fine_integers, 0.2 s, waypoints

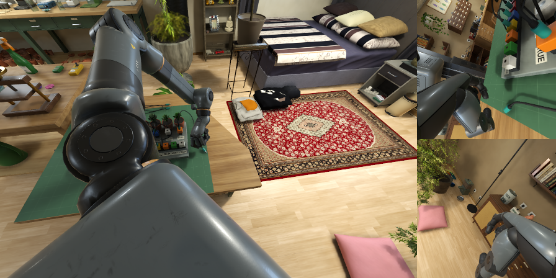R 391 -338 298, -1 0 -100, -20 -98 0, 28, tips 17 16 108, 27 77 109, 6 44 75, -13 40 67. L 353 315 65, -2 -48 -88, 98 18 -12, 10, tips 18 -28 108, 26 -65 109, 6 -44 75, -13 -40 67. Base. Head 43 54. Camera 103 50 622, 42 40 -81, 68 -73 0
39077,-33787,29828,31247,-3168,-147,2763,1741,1628,10791,2673,7681,10873,560,4400,7477,-1309,4006,6668,35312,31471,6521,17504,21614,-5735,956,1758,-2823,10754,2556,-6450,10891,560,-4408,7536,-1308,-4004,6719,0,0,0,7519,9507

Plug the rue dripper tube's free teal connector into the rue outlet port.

39102,-33827,29808,31252,-3169,-153,2788,1749,1629,10816,2637,7680,10837,560,4392,7456,-1337,3957,6680,35639,31567,5226,19079,21747,-4513,932,1776,-2832,10706,2554,-6428,10878,560,-4413,7474,-1311,-3977,6713,-8,0,-1,7514,9506
